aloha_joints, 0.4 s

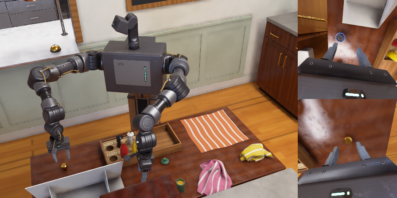R joints 104 30 -125 85 -63 14 -64, 584 -300 92, 0 0 -100, 49 -87 0, 54. L joints 105 8 -127 56 -58 33 79, 685 161 156, 6 -13 -99, -91 -42 0, 60. Torso joints 764. Base. Camera 1634 423 1272, -80 -18 -57, -19 98 -4
[1.827, 0.140, -2.223, 0.984, -1.015, 0.579, 1.386, 0.55, 1.807, 0.520, -2.185, 1.490, -1.096, 0.241, -1.121, 0.49, 0.764, 0.000, 0.000, 0.000]

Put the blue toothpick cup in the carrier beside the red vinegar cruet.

[1.696, 0.011, -2.371, 0.641, -0.948, 0.743, 1.291, 0.55, 1.808, 0.521, -2.184, 1.492, -1.096, 0.241, -1.119, 0.49, 0.764, 0.000, 0.000, 0.000]
